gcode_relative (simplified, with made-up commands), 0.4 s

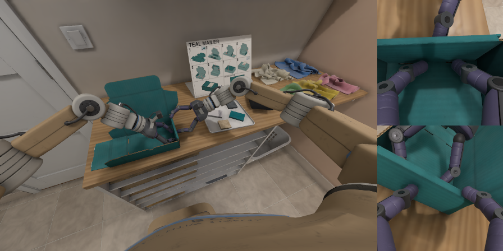R 471 -74 67, 3 89 -46, 87 21 45, 57, tips 0 -37 146, 0 37 147. L 439 -44 30, 2 -69 -73, -100 -3 0, 30, tips 0 23 146, 0 -24 146. Base. Camera 100 -23 481, 63 -18 -76, -28 -96 0

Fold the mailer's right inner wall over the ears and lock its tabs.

T1 G91 G1 X0.5 Y0.3 Z-7.9 A-0.1 B0.1 C0.4 S56.2
T2 G91 G1 X0.4 Y1.1 Z-2.8 A0.0 B0.0 C0.0 S29.9
T2 M100 (thumb) 0.0 0.6 1.0
T2 M100 (index) 0.0 1.1 -0.1
